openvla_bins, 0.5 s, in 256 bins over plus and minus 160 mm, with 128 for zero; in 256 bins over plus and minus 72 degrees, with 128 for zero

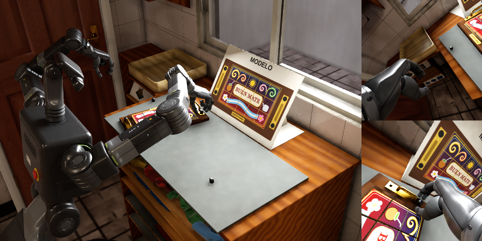R 87 -47 1678, 7 84 55, 92 -26 29, 28, tips 15 26 124, 24 69 125, 6 69 125, -10 41 62, -22 40 56. L -353 -219 1805, 7 84 54, -77 39 -50, 29, tips 15 -25 124, 23 -68 125, 7 -69 125, -10 -40 66, -22 -39 59. Base. Camera 1811, -7 -84 -54

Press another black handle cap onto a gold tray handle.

128 126 126 128 128 128 76 128 128 128 128 128 128 128 128 128 128 127 129 128 128 129 128 128 128 128 128 128 78 128 128 128 128 128 128 128 128 128 128 128 128 128 128 128 128 128 128
